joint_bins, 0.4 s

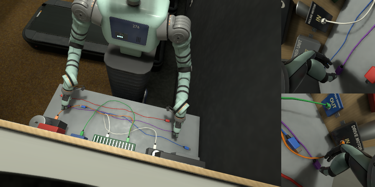R joints -1 26 -13 110 22 -84 41, 403 -322 48, 0 -31 -95, 100 0 0, 25, tips 13 20 104, 20 58 105, 5 58 105. L joints -3 26 2 105 29 -75 21, 404 406 48, 0 31 -95, -100 2 0, 25, tips 13 -21 105, 20 -59 106, 5 -58 106. Torso joints 406. Base. Camera 625 134 960, -42 -1 -91, -21 97 9

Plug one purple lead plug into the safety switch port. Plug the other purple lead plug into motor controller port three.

127 127 122 112 114 149 128 81 128 128 128 128 128 128 128 128 128 127 126 122 112 116 149 124 79 128 128 128 128 128 128 128 128 128 128 128 128 128
